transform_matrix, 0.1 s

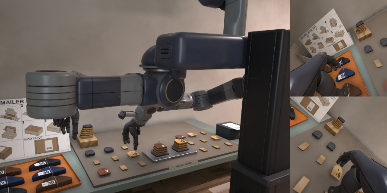R 441 145 96, 2 -1 -100, 100 7 1, 65, tips 15 7 125, 24 87 125, 6 87 126, -10 40 66, -21 39 60. L 414 410 196, 2 1 -100, -97 -25 -2, 58, tips 15 -11 124, 24 -83 125, 6 -83 125, -10 -40 66, -21 -40 59. Base. Camera -469 551 497, 87 -45 -18, -46 -89 1
right matrix: -0.074 0.997 0.015 0.441 0.997 0.075 -0.005 0.145 -0.007 0.015 -1.000 0.096; gripper: 0.065; thumb: 0.015 0.007 0.125; index: 0.024 0.087 0.125; middle: 0.006 0.087 0.126; ring: -0.010 0.040 0.066; little: -0.021 0.039 0.060
left matrix: 0.246 -0.969 0.021 0.414 -0.969 -0.246 0.007 0.410 -0.001 -0.022 -1.000 0.196; gripper: 0.058; thumb: 0.015 -0.011 0.124; index: 0.024 -0.083 0.125; middle: 0.006 -0.083 0.125; ring: -0.010 -0.040 0.066; little: -0.021 -0.040 0.059
base: 0.000 0.000 0.000

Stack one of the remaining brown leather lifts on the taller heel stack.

right matrix: -0.055 0.998 0.021 0.424 0.998 0.055 -0.004 0.193 -0.005 0.021 -1.000 0.082; index: 0.024 0.086 0.125
left matrix: 0.245 -0.969 0.021 0.414 -0.969 -0.245 0.008 0.410 -0.002 -0.022 -1.000 0.196; thumb: 0.014 -0.010 0.124; middle: 0.007 -0.083 0.125; little: -0.022 -0.040 0.059
